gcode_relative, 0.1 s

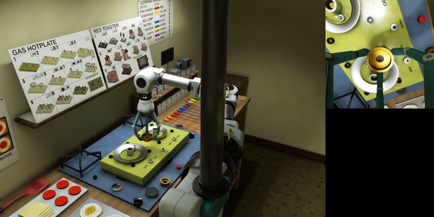R 506 -477 152, -1 0 -100, -57 82 0, 54, tips 0 -32 199, 29 17 200, -29 17 199. Base. Camera -215 536 914, 47 -76 -44, -85 -52 -1

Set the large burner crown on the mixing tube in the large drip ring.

G91 G1 X11.5 Y14.9 Z-3.8 A0.0 B0.0 C0.0 S38.6
